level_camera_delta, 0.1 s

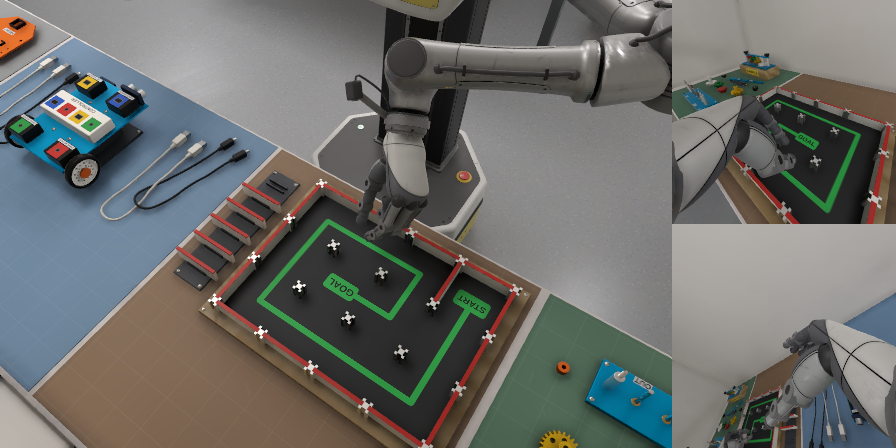R -375 396 753, 71 19 -68, -70 10 -71, 104, tips 9 -10 133, 25 112 135, 7 113 135, -11 113 131. L 34 661 449, -46 86 -22, -36 5 93, 7, tips 16 -34 134, 17 -67 135, 7 -47 80, -11 -43 71. Base. Camera 739, -2 82 56, 100 2 0

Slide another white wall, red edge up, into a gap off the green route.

R500500500 L472500515501519500499t500500500i500500500m500500500r500500500 B500500500
